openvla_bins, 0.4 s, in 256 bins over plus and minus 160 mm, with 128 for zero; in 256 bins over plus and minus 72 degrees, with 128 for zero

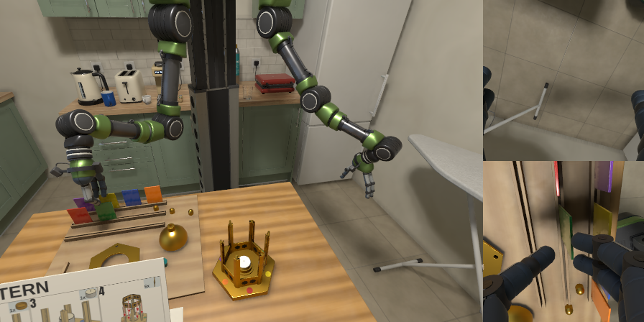R -456 116 728, -3 79 61, -24 -60 77, 16, tips 0 -17 146, 12 16 147, -12 16 147. L 513 107 1030, -1 84 54, -45 -49 75, 126, tips 0 75 145, 12 -74 147, -12 -74 147. Base. Camera 1484, 1 -84 -54

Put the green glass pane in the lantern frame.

128 128 129 128 128 128 32 128 128 128 128 128 128 128 128 128 128 128 128 128 128 128 255 128 128 128 128 128 128 128 128 128 128 128 128
